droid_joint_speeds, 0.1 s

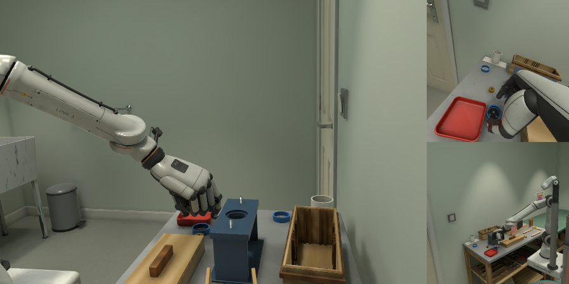R joints -42 -7 131 -52 30 84, 475 321 880, 5 31 -95, 99 -15 0, 39, tips 21 24 176, 22 108 178, 9 62 106, -14 57 94, -30 55 85. Torso joints 367. Camera 685 -520 1245, -18 96 -19, 98 17 -6

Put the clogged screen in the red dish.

[0.03, 0.08, 0.04, -0.04, -0.14, 0.02, 0.71, 0.000, 0.000, 0.000, 0.000, 0.000, 0.000, 0.000, 0.000, 0.000, 0.000, 0.000, 0.000, 0.000, 0.000, 0.000, 0.000]
